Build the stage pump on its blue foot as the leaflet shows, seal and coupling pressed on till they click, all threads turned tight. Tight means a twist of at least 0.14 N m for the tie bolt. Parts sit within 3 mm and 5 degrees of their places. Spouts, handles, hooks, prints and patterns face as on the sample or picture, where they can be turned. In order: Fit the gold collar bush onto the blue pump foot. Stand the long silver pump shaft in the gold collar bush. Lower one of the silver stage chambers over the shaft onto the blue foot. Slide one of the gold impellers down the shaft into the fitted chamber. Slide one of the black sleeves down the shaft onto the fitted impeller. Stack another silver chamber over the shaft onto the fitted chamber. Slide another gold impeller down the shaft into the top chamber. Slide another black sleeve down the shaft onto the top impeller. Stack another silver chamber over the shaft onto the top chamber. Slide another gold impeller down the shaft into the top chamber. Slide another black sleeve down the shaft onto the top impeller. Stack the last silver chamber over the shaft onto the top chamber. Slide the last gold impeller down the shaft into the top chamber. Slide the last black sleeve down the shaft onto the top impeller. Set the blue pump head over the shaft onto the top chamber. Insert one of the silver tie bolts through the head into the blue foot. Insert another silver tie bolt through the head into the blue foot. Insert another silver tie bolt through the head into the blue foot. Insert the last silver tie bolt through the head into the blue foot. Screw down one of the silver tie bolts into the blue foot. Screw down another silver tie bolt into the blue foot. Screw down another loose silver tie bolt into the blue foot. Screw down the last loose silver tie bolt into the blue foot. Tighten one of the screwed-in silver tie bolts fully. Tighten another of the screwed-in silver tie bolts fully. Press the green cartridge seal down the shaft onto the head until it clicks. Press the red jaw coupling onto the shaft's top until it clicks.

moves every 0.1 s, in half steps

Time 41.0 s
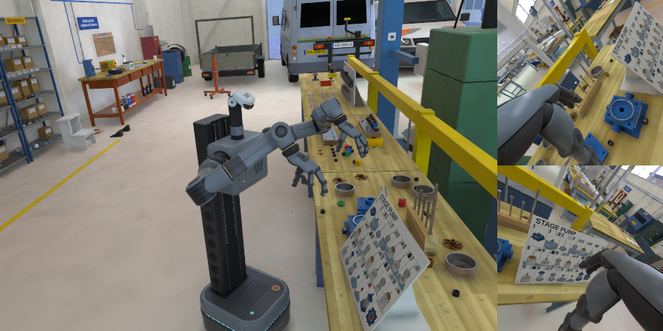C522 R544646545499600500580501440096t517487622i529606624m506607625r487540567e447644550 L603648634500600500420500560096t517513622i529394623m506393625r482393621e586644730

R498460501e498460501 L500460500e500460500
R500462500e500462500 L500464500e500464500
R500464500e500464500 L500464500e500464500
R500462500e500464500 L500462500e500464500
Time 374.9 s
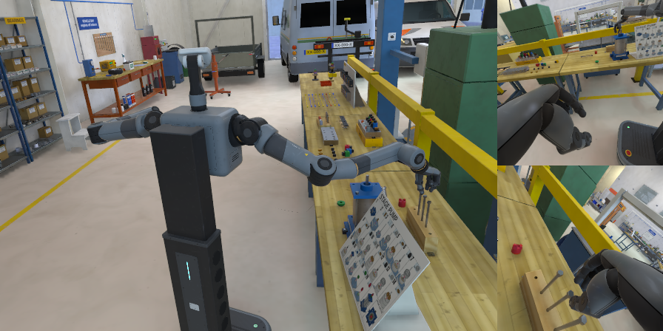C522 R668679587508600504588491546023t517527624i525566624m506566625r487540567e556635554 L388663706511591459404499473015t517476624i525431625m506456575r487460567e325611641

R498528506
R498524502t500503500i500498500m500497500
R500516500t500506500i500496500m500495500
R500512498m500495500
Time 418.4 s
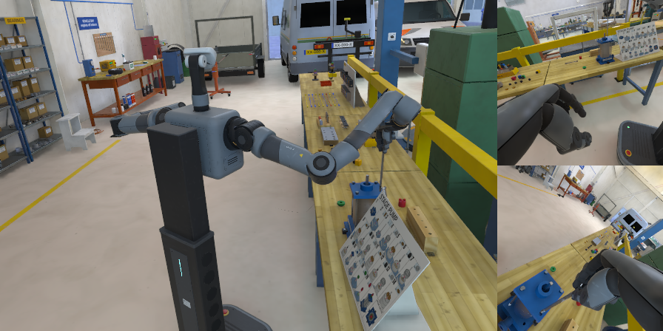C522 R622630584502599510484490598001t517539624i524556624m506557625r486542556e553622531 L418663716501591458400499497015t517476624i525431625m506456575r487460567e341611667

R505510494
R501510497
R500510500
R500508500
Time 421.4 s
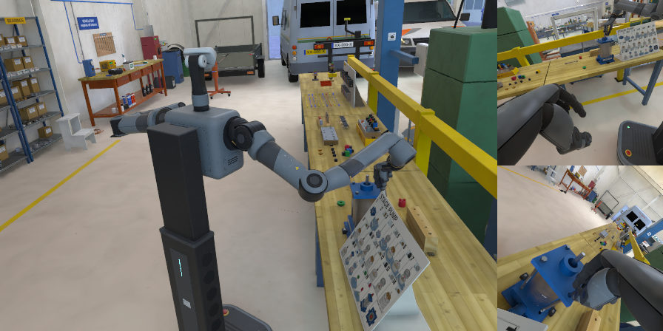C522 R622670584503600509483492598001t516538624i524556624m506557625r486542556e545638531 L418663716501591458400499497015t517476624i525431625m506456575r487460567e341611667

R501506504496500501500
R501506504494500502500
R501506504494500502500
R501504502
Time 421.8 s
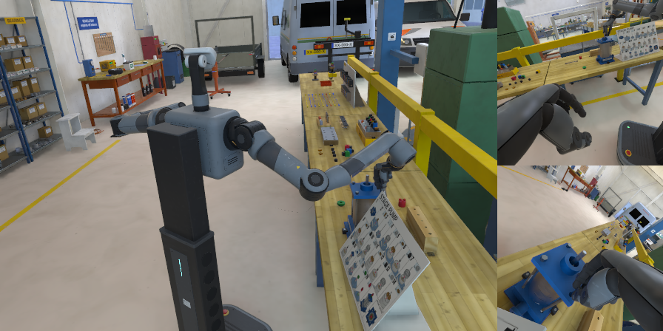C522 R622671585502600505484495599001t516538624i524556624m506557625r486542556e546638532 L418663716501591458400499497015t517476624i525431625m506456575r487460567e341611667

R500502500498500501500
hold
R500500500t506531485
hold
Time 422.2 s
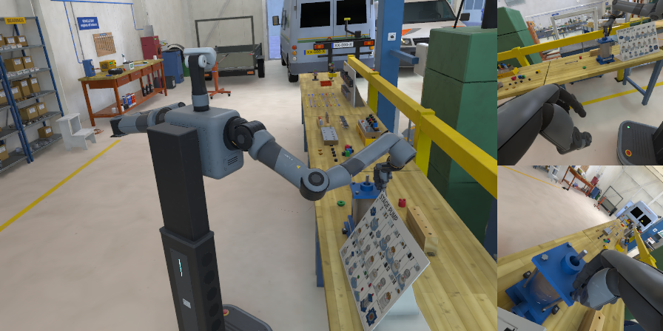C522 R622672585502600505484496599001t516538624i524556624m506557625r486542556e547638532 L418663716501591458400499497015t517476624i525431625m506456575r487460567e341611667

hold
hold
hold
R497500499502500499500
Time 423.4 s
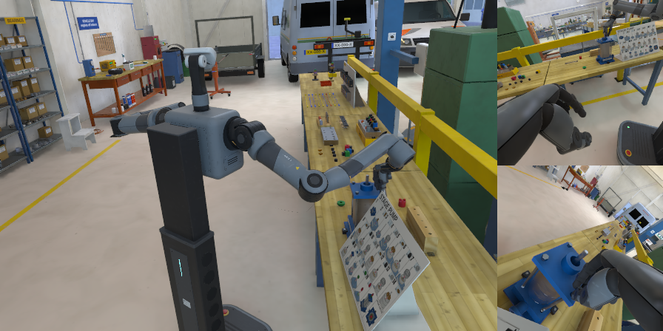C522 R622672585504600506483495598001t517538624i524556624m506557625r486542556e545639531 L418663716501591458400499497015t517476624i525431625m506456575r487460567e341611667

hold
R500502500
R500504500
R500506500
R500508500
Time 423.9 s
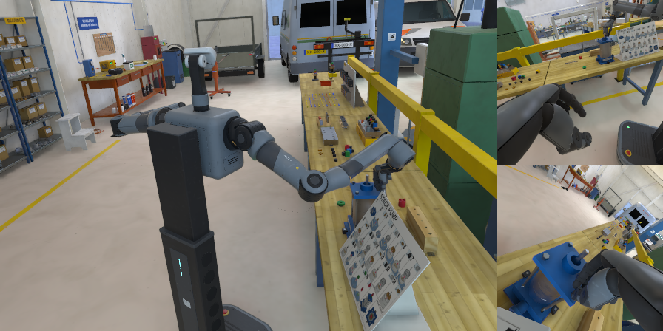C522 R622673585503600506483495598001t517538624i524556624m506557625r486542556e545639532 L418663716501591458400499497015t517476624i525431625m506456575r487460567e341611667

R499506498
R499504498
hold
hold
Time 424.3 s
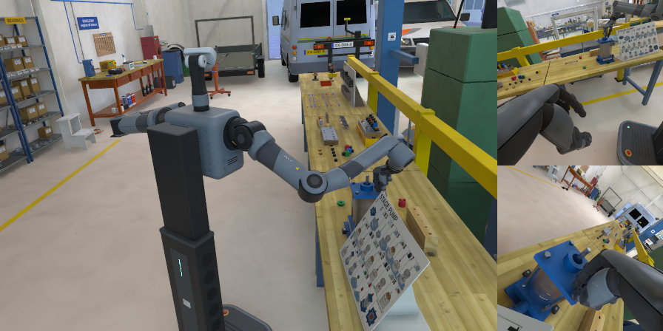C522 R622674585503600506484495598001t517538624i524556624m506557625r486542556e545639532 L418663716501591458400499497015t517476624i525431625m506456575r487460567e341611667

hold
R500500500t506537480i498480490m500480489
R500502500t507539478i498479489m500479488
R500504500
R500504500t505530486i499484493m500484492
Rt501511497i500495498m500494498
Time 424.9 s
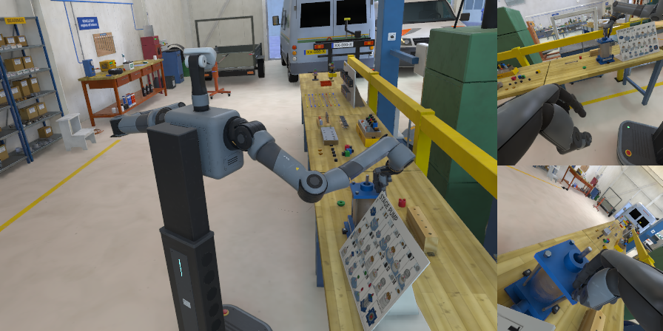C522 R622675585503600506483495598001t517539624i524556624m506557625r486542556e545639532 L418663716501591458400499497015t517476624i525431625m506456575r487460567e341611667

R500500500t500499500i500501500m500501500
Rt500499500i500501500m500501500
Rt500499499i500502500m500502499
Rt500499499i500502500m500502499
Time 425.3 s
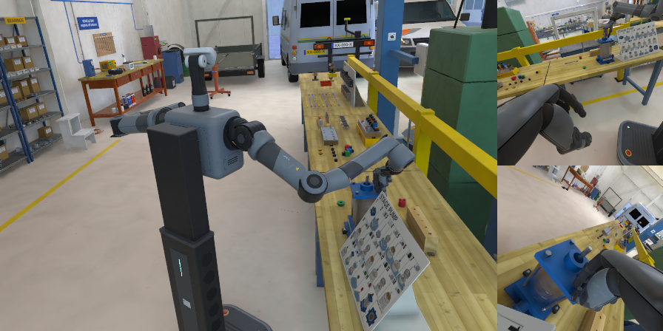C522 R622675585503600506483495598006t517536624i524558624m506560626r486542556e545639532 L418663716501591458400499497015t517476624i525431625m506456575r487460567e341611667

Rt500494499i501506500m500505499r500499502
Rt500492500i501509500m500507499r500499505
Rt500494500i501509500r500499505
Ri500504500m500502500r500499506
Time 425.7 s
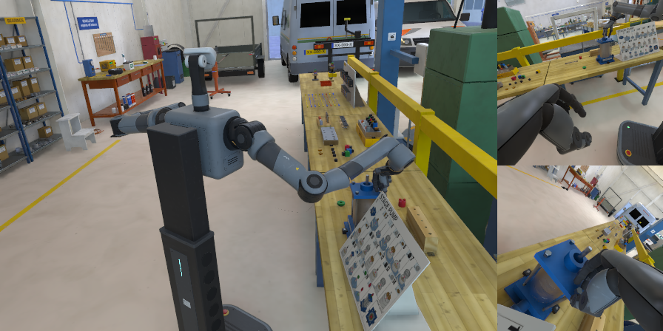C522 R622675585503600506483495598020t517529623i525566624m506566624r487541560e545639532 L418663716501591458400499497015t517476624i525431625m506456575r487460567e341611667

Ri500499500m500499500r500499505
R500498500i500497500r500499505
R500492500m500498500
R500476500
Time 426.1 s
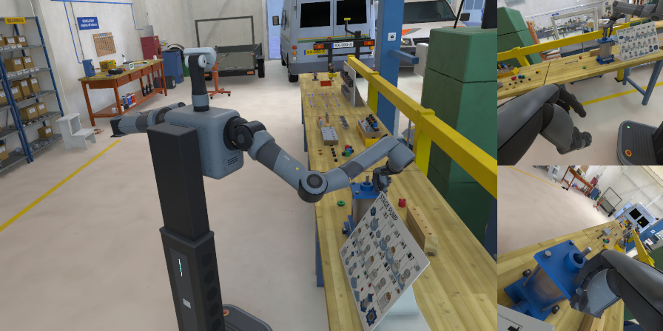C522 R622674585504600506484495598020t517529623i525565624m506565624r487540566e545639532 L418663716501591458400499497015t517476624i525431625m506456575r487460567e341611667

R498458501e506482492
R498438501e508476491
R499428498e510474493
R500436500502500499500
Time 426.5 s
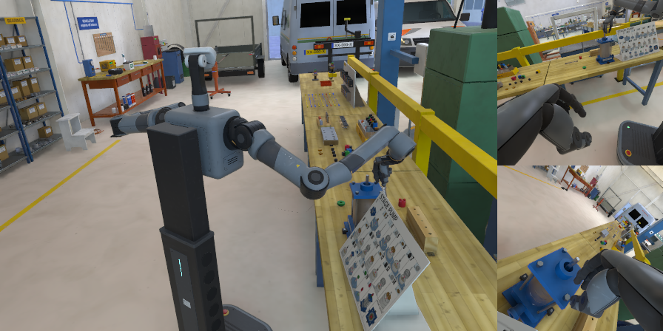C522 R622662585504600506484495598019t517529623i525565624m506564624r487540567e547635530 L418663716501591458400499497015t517476624i525431625m506456575r487460567e341611667

R500456500
R500478500
hold
hold
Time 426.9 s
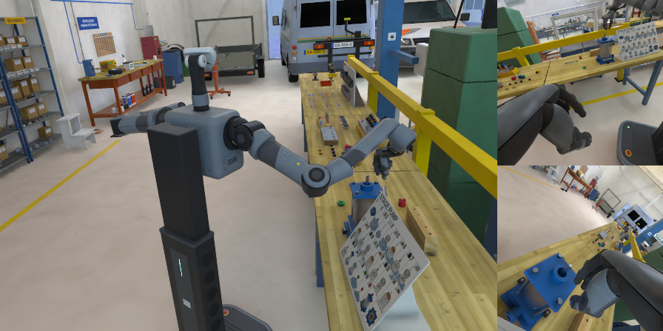C522 R622656585504600507483494598019t517529623i525565624m506564624r487540567e548633530 L418663716501591458400499497015t517476624i525431625m506456575r487460567e341611667

hold
Rt500496501i501506502m500497498
Rt500483502i502519503m500486486
Rt500469501i503530501m500480469
Rt500465498i503532498m500486461
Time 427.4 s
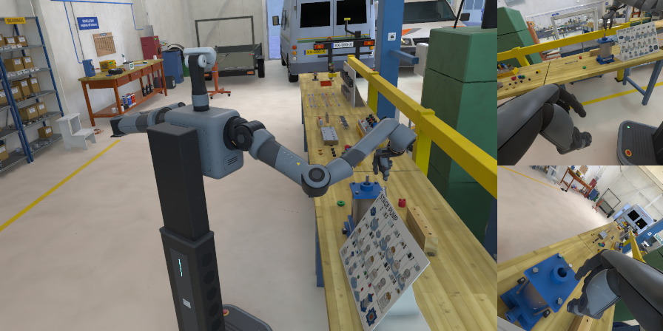C522 R622656585504600507483494598035t517514625i527582627m506550610r487540567e548633530 L418663716501591458400499497015t517476624i525431625m506456575r487460567e341611667

Rt500473496i502523496m500493466
Ri501512497m500499482
Rm500499492
Rm500500497
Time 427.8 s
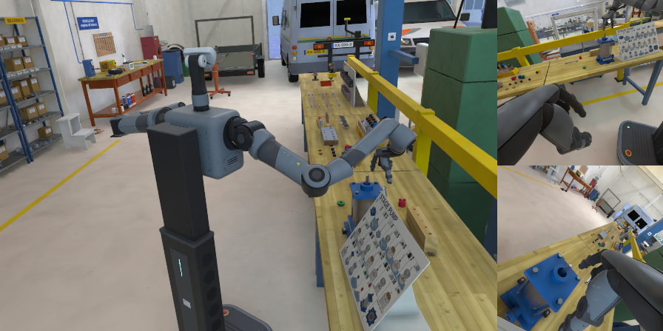C522 R622656585504600507483494598070t517488622i529605624m506544577r487540567e548633530 L418663716501591458400499497015t517476624i525431625m506456575r487460567e341611667

hold
R500498500t500512502i499490501
R500494500500504500500t500517500i498484500
R503488501501512502500t500518496i498485498
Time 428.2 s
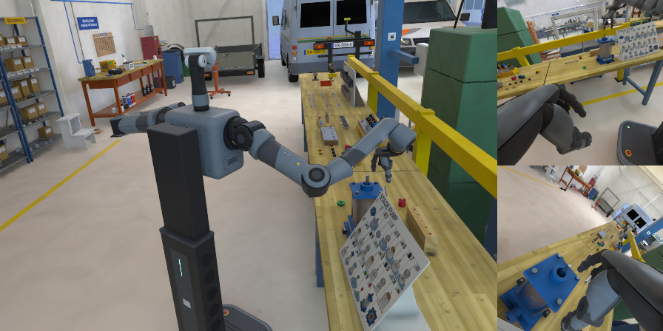C522 R622656585504600507486494599051t517500623i528592624m506544575r487540567e548633530 L418663716501591458400499497015t517476624i525431625m506456575r487460567e341611667

R506488500501520502500t500514490i499487491
R511494501501524502500t500513486i499487485
R513506500501528502500t500511489i499489488
R511520501501532502500t500510494i499490493
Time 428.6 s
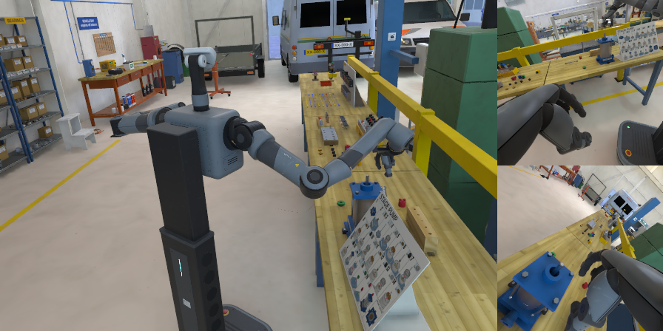C522 R624655585503600506505494600027t517516609i527576610m506544575r487540567e546634529 L418663716501591458400499497015t517476624i525431625m506456575r487460567e341611667

R506534500501534502500t500509498i499490498
R502540499501532502500t500510499
R500542500501532502500t501506498i500495498m500500499r500500499
R500540500501532502500t501497500i500498500r500501500
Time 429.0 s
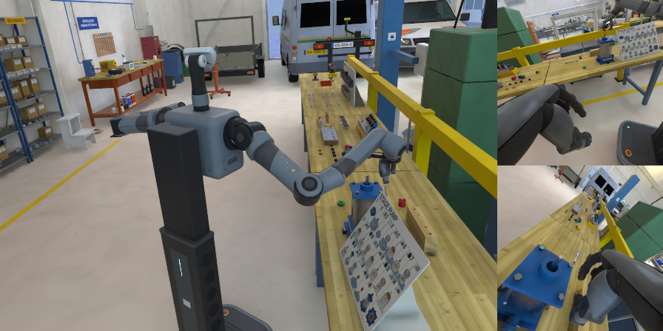C522 R625664585503600505529494595013t517526607i526567608m506544575r487540566e541639527 L418663716501591458400499497015t517476624i525431625m506456575r487460567e341611667

R500536500501528502500t501498500i500497500r500500501
R500528500501520502500t500500501r500500501
R500518500501514502500t500503500m500500501
R498510501500508500500t500504500
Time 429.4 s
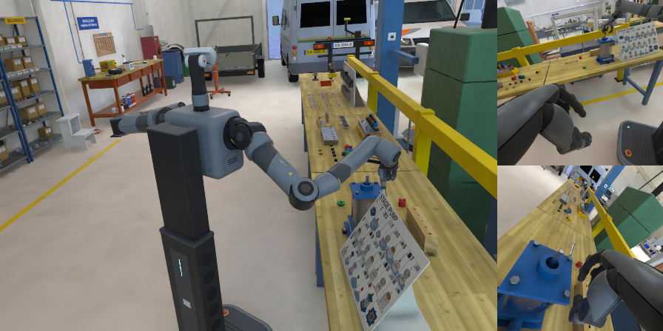C522 R625669585502600505543494590013t518525608i526565609m506544575r487540567e537643526 L418663716501591458400499497015t517476624i525431625m506456575r487460567e341611667

Rt500507497i499493497m500500499r500500498
R500500500t500501500i500500501m500499500r500500499
Rt500503499i500496499m500500499
Rt499499501i500504501m500500501r500500501
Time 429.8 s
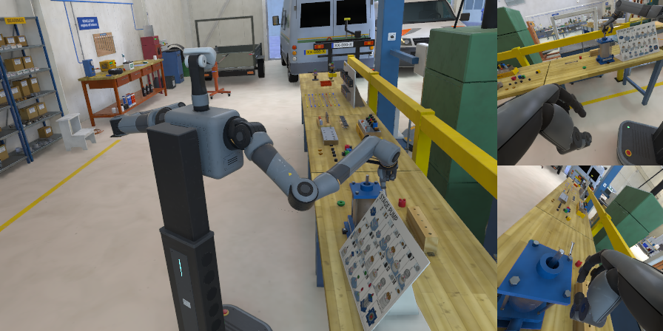C522 R625670585503600505543494590007t518529607i525562608m506544574r487540566e536643526 L418663716501591458400499497015t517476624i525431625m506456575r487460567e341611667

R498506501
R494518502i500503501
R492524502503500501500
R494522502
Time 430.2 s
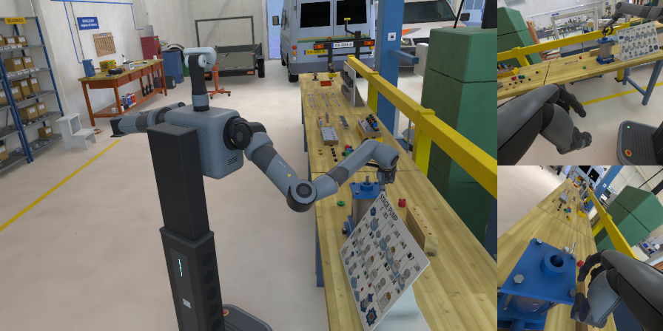C522 R624673585502600506543493590009t517528607i526565609m506544575r487540567e535644526 L418663716501591458400499497015t517476624i525431625m506456575r487460567e341611667

R498516501
R500512500
R502510499
R500512500
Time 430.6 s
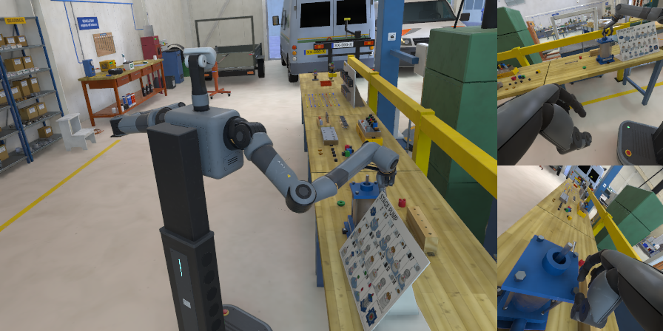C522 R624676585502600506543493590009t517528607i526565609m506544575r487540567e534645526 L418663716501591458400499497015t517476624i525431625m506456575r487460567e341611667

R500512500
R499512498
R500508500t500505500i499495500
R501506502
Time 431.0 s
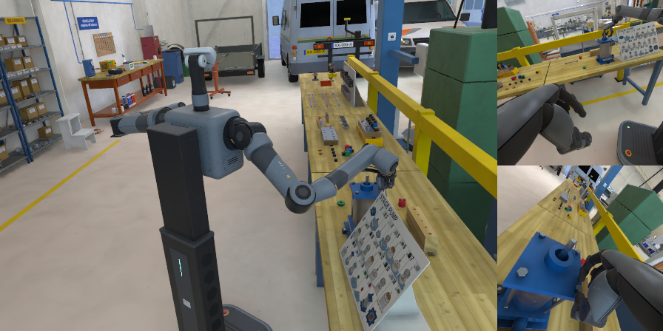C522 R624678585502600506543493590006t517530607i525562609m506544575r487540567e534646526 L418663716501591458400499497015t517476624i525431625m506456575r487460567e341611667

R501502504i499495500
R501500502500504500500i499495500
R501500502500506500500t501498499i500498499
R501500502500508500500t501500499i500498498m500500498r500500498
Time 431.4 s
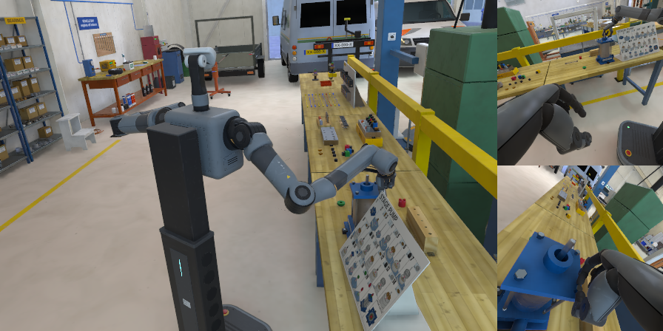C522 R624678586502600506546493589003t517531607i525558609m506544575r487540567e534646526 L418663716501591458400499497015t517476624i525431625m506456575r487460567e341611667

R500500500500528500500t501503499i500496498m500500497
R499502496500564500500r500500497
R497500497500588500500m500500498
R497502497500598500500
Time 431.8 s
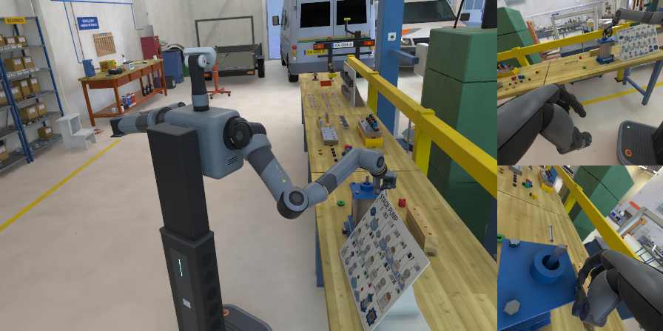C522 R624678585505600504582494557001t517533607i525557608m506544572r487540564e527651526 L418663716501591458400499497015t517476624i525431625m506456575r487460567e341611667

R497502497499600498500t501501499i500499499
R497502497497600499500t500499500i500500499m500500501r500500501
R497502497500580500500t500497500i500501499 L502500499
R496500499500542500500t499496501i500502500 L502500499
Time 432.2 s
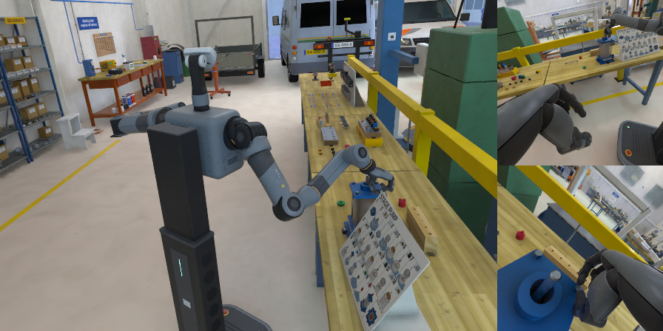C522 R623678584506600500600494498003t517532607i525558608m506544573r487540565e524660536 L418663716501591458400499497015t517476624i525431625m506456575r487460567e341611667

R497498499498490501500t500496500i500502500
R499498498498436501500t500496500i500503500
R501500497500404500500t500498500i500505500m500500501r500500501
R504500499502394499500
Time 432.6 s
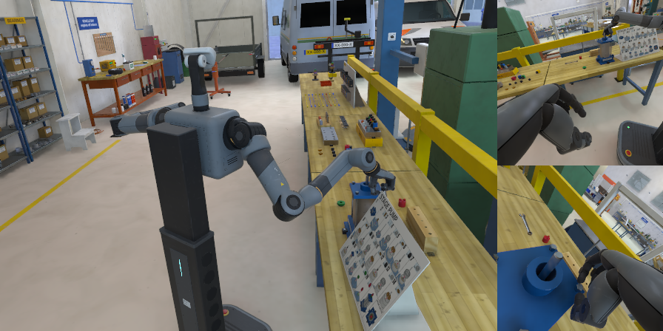C522 R623679584505600502590494544009t517528607i525562608m506544573r487540565e524655529 L418663716501591458400500497015t517476624i525431625m506456575r487460567e341611668

R505500503502394499500t500504501i499496501m500500502r500500502e536444461
R507500508500394500500i500496501 L501500502
R505498509502418499500i500499500
Rt500503500i500503500
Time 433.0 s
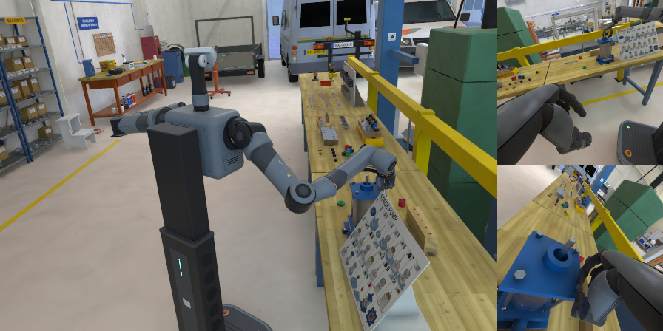C522 R624679586503600506545494589004t517531608i525560609m506544575r487540567e533644524 L418663716501591458400499497015t517476624i525431625m506456575r487460567e341611668

R500498500502496499500t500503500 L497500499
R498498501500506500500t501504498i500494498m500500499r500500499
R497500499500528500500t502511494i499485493m500500497r500500497
R499502498500564500500t503519488i498479487e463528497
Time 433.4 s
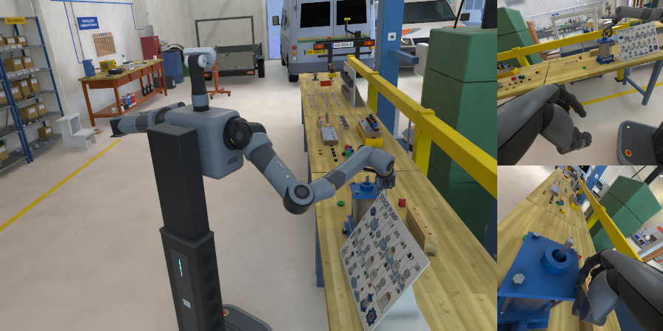C522 R624678585503600505558494581001t517533607i525558608m506544573r487540565e532645524 L418662715501591458400499497015t517476624i525431625m506456575r487460567e341611667

R499502498500590500500t504520489i499481488m500500497r500500497
R499500496500598500500t503521488i498480487m500500497r500500497
R499500496500600500500t501511495i499489494m500500499r500500499
R497500499499600498500t500499500i500500499m500500501r500500501
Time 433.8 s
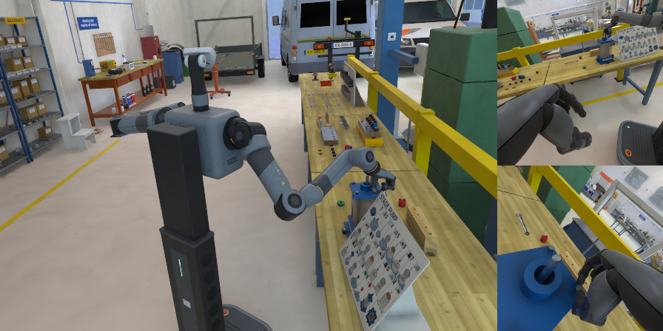C522 R623678585505600501597494523001t517533608i525557608m506544570r487540562e525654528 L418663716501591458400499497015t517476624i525431625m506456575r487460567e341611667

R497500497501580497500t500498499i500501499m500500502r500500502 L503500501
R497498497501542497500i500502499
R497498499500490500500t500497500i500503500
R500500500498436501500t500496500i500505500m500500501r500500501
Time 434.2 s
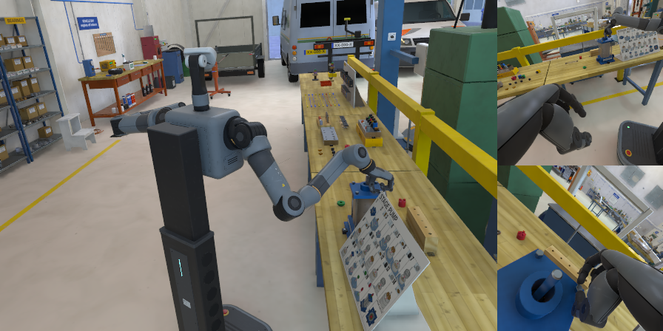C522 R623678585506600500599494509004t517531607i525560608m506544572r487540564e525659534 L418663716501591458400499497015t517476624i525431625m506456575r487460567e341611668

R501500497498404501500t500497501i500505501m500500502r500500502
R503500497500396500500e517446447
R505500503503394501500t500504500i499497501m500500502r500500502
R507500508503394501500t500505500e553446488 L500500500
